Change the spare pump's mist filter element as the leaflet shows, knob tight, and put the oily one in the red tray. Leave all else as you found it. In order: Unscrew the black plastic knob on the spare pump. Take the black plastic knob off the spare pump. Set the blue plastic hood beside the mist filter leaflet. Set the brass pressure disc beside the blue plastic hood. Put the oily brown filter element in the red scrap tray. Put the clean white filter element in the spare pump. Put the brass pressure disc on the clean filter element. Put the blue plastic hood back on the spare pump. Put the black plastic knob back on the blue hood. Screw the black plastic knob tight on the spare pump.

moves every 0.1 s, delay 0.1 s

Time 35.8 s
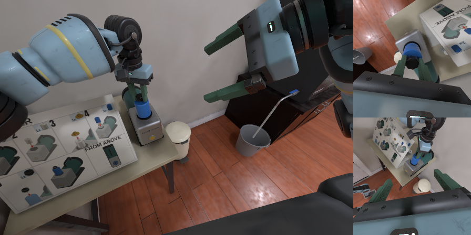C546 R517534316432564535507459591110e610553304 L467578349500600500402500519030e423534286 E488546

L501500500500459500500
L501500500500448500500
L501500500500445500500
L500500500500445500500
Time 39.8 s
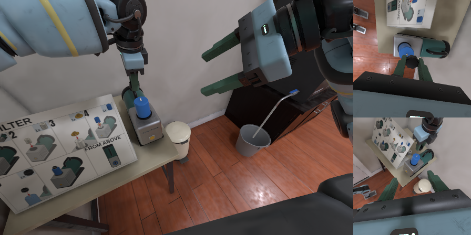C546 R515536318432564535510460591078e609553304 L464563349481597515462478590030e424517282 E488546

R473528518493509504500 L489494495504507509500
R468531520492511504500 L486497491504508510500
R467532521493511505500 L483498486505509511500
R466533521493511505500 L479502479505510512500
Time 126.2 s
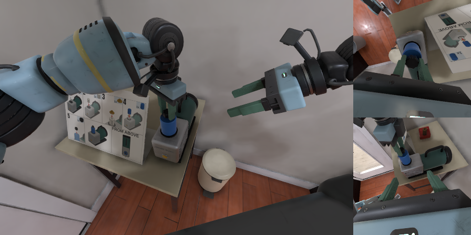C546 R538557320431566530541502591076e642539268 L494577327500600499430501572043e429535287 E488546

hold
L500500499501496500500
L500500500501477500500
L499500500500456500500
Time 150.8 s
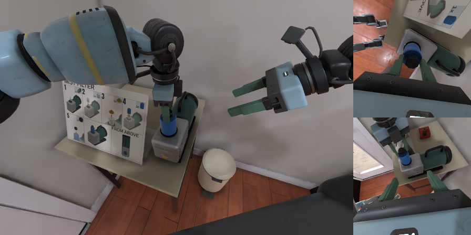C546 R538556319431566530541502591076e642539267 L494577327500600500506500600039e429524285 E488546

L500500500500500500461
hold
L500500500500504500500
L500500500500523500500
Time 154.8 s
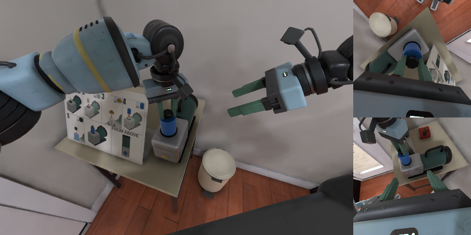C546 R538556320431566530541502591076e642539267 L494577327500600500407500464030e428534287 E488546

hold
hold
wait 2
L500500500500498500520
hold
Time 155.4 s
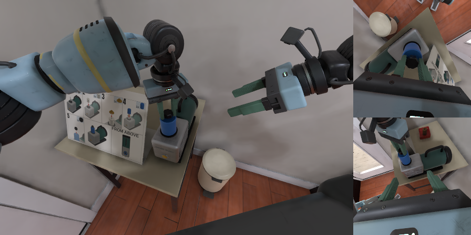C546 R538556320431566530541502591076e642539267 L494577327500600500408500461030e429534287 E488546

L500500500500499500500
hold
hold
hold
L500496500
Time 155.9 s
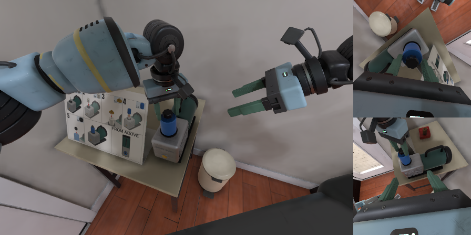C546 R538556320431566530541502591076e642539267 L494577327500600500408500460050e429534287 E488546

L500489500
L500483500
L500481500
L500482500
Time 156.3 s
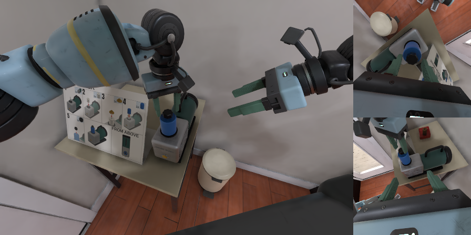C546 R538556320431566530541502591076e642539267 L494571327500600500409500460050e429530287 E488546

L500483500501500500500
L500485500503500500500
L499489501506500499500
L498492501509500498500
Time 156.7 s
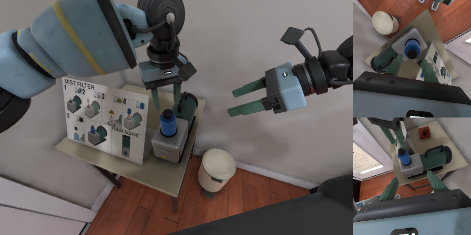C546 R538556320431566530541502591076e642539267 L494565327501600503408502460050e429527286 E488546

L497493500509500498500
L495495499509500498500
L493496497510500498500
L489497495513500498500
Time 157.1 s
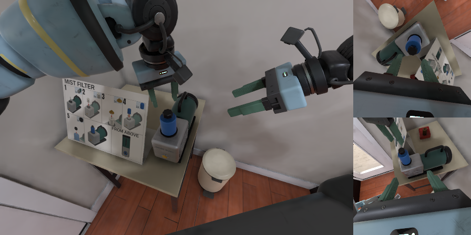C546 R538556320431566530541502591076e642539267 L492562327504598519409511461050e421525284 E488546

L485497493515500497500
L480498489517500496500
L476499486517500496500
L472499483517500497500
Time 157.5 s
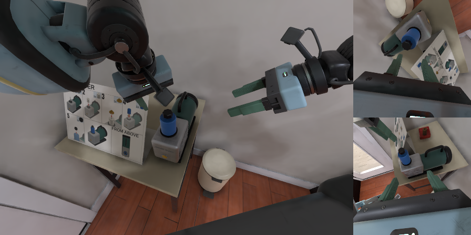C546 R538556320431566530541502591076e642539267 L483561323508590544410525465050e406526278 E488546

L470499481517500497500
L471498481516500497500
L475497484515501497500
L481497488512500498500
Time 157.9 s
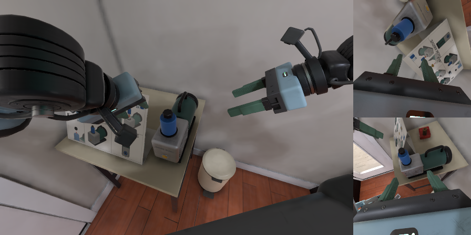C546 R538556320431566530541502591076e642539267 L472560316511577563411536472050e392528270 E488546

L487497491508500498500
L493498495505500499500
hold
hold
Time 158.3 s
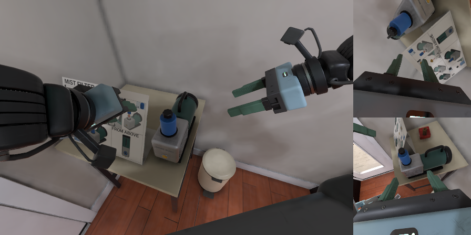C546 R538556320431566530541502591076e642539267 L467559312513569571412541477050e384531263 E488546

hold
hold
hold
hold
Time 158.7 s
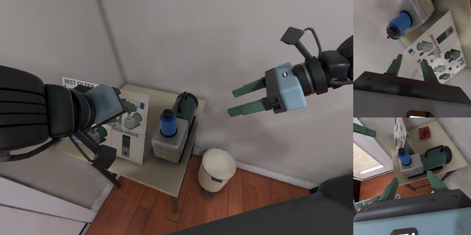C546 R538556320431566530541502591076e642539267 L467559312513569571412541476050e384531263 E488546

hold
hold
hold
hold
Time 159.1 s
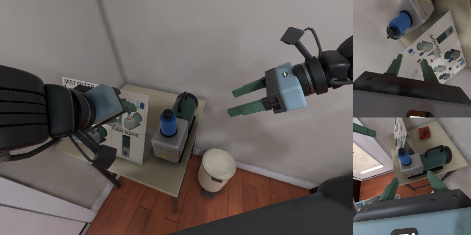C546 R538556320431566530541502591076e642539267 L467559312513569571412541476050e384531263 E488546

hold
hold
hold
hold
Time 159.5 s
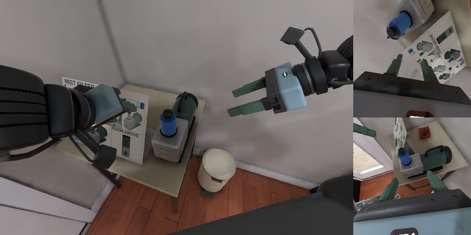C546 R538556320431566530541502591076e642539267 L467559312513569571412541476050e384531263 E488546

done
